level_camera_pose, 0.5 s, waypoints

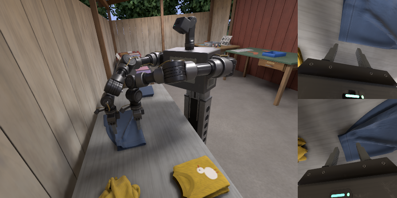R -257 537 690, 1 100 1, -19 -1 98, 53. L -114 538 717, 0 100 0, -19 0 98, 56. Base. Camera 680, -4 45 89, 100 9 0
R436634422501600501481499598053 L472634429500600500481500598056 B500500500

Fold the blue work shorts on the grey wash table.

R435634423501600501481500598053 L471634430501600499482501598056 B499500510
